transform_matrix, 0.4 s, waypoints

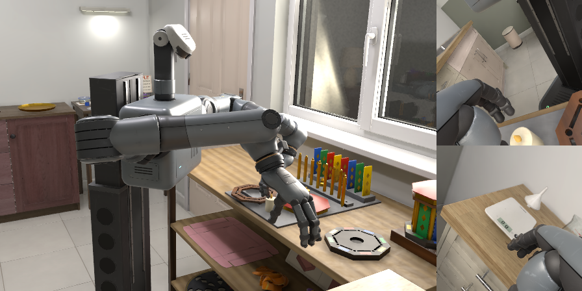R 499 -329 227, 0 0 -100, 85 -53 0, 96, tips 17 -13 122, 29 106 123, 6 107 125, -18 107 121. L 354 239 86, -1 -2 -100, 39 92 -2, 59, tips 17 -9 124, 27 -84 125, 6 -85 124, -13 -40 67. Base. Camera 601 -1248 665, -28 92 -27, 96 29 2
right matrix: 0.527 0.850 0.004 0.499 0.850 -0.527 0.004 -0.329 0.005 0.001 -1.000 0.227; gripper: 0.096; thumb: 0.017 -0.013 0.122; index: 0.029 0.106 0.123; middle: 0.006 0.107 0.125; ring: -0.018 0.107 0.121
left matrix: -0.920 0.392 -0.006 0.354 0.392 0.920 -0.016 0.239 -0.001 -0.017 -1.000 0.086; gripper: 0.059; thumb: 0.017 -0.009 0.124; index: 0.027 -0.084 0.125; middle: 0.006 -0.085 0.124; ring: -0.013 -0.040 0.067
base: 0.000 0.000 0.000

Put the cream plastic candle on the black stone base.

right matrix: 0.526 0.850 0.003 0.500 0.850 -0.526 0.003 -0.329 0.005 0.001 -1.000 0.226
left matrix: -0.920 0.392 -0.008 0.353 0.392 0.920 -0.020 0.239 -0.001 -0.021 -1.000 0.047; gripper: 0.055; thumb: 0.017 -0.011 0.124; index: 0.027 -0.081 0.125; middle: 0.006 -0.082 0.124; ring: -0.013 -0.040 0.066
